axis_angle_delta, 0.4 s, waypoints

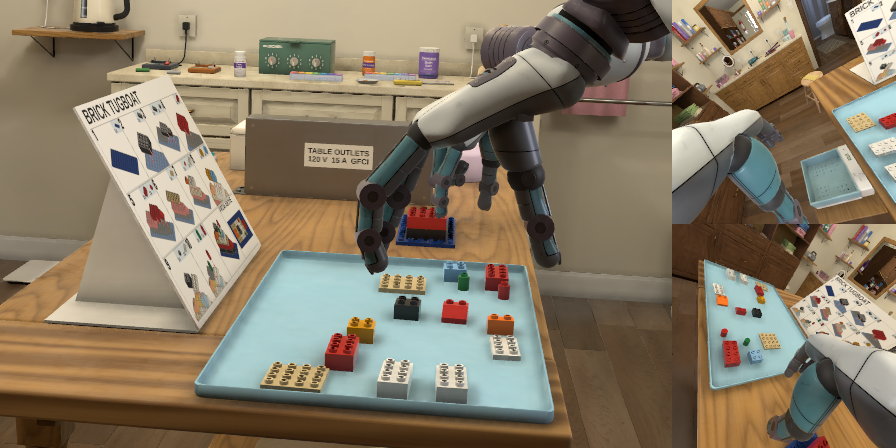R 690 -224 93, 1 -1 -100, 58 81 -1, 48, tips 21 11 153, 22 104 154, 9 55 92. L 582 542 215, 0 0 -100, -94 -33 0, 119, tips 22 14 152, 30 -130 154, 6 -130 154. Base. Camera 458 1436 438, 24 -94 -23, -97 -26 4

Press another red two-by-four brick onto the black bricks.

right position: -5.5 8.9 -1.0; rotation: 0.04 0.01 1.00 28.4; gripper: 4.7; thumb: 0.0 0.0 0.0; index: -0.1 0.0 0.0; middle: 0.0 0.0 0.0
left position: 0.0 0.0 0.0; rotation: 0.22 0.30 -0.93 0.3
base: 0.0 0.0 0.0
